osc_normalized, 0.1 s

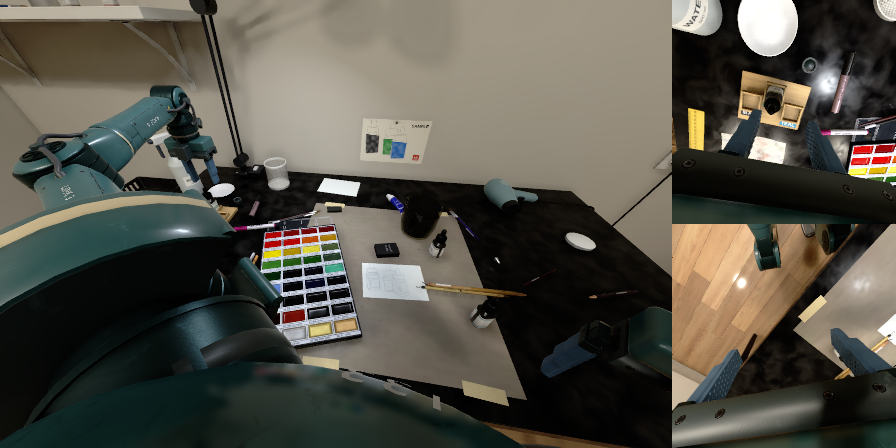R 333 -115 176, 0 0 -100, 0 100 0, 110. L 221 758 136, 1 0 -100, 62 -79 0, 55. Base. Head 46 41. Camera 88 60 476, 52 54 -66, 72 -70 0

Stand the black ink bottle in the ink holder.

[0.000, 0.000, 0.000, 0.000, 0.000, 0.000, -1.00, 0.082, -0.139, 0.037, 0.000, 0.000, 0.000, 0.01, 0.000, 0.000, 0.000, 0.000, 0.000]
